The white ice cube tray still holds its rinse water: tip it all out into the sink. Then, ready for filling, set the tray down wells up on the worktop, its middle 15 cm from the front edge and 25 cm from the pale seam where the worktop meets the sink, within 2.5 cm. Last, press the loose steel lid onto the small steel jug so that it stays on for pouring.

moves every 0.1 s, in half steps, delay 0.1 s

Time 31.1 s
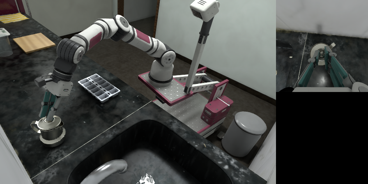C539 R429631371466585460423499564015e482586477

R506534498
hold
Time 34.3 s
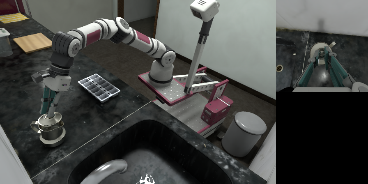C539 R430627371473589463423503563015e482588473

R497512499
R499508504
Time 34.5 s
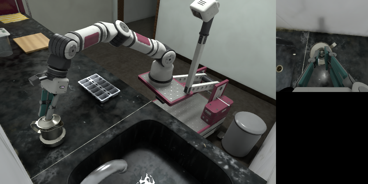C539 R429629370474589463423504563015e482591471

R498506507
R498502511
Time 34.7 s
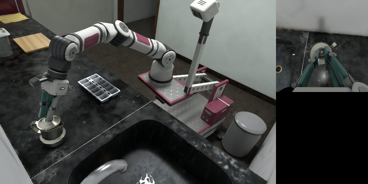C539 R429630371474589463423504563015e482591471

R498500511502500499500
R500498506507500502500
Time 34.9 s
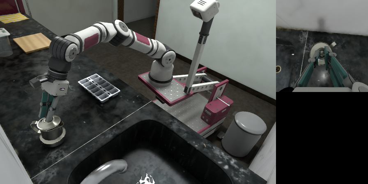C539 R428631372474589463423504563015e481590473

R501500502510500505500
R502502499513500506500
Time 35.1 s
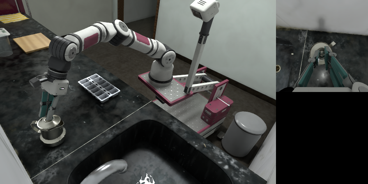C539 R428631372474590465423502563015e482591472

R500502500513500508500
R502504499513500506500
